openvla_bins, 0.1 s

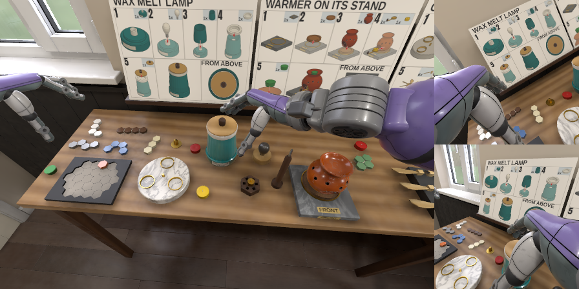R 36 -36 422, -58 53 62, -25 -84 49, 96, tips 15 -12 123, 21 106 124, 4 106 126, -13 107 122. L -345 -67 427, 27 50 83, -22 87 -45, 96, tips 15 12 123, 21 -104 125, 4 -106 126, -13 -107 122. Base. Head 0 48. Camera 738, 0 -67 -74

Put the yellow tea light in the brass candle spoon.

128 128 128 128 128 128 255 128 128 128 128 128 128 128 128 128 128 128 128 128 128 128 128 128 128 255 128 128 128 128 128 128 128 128 128 128 128 128 129 140 128 128 128
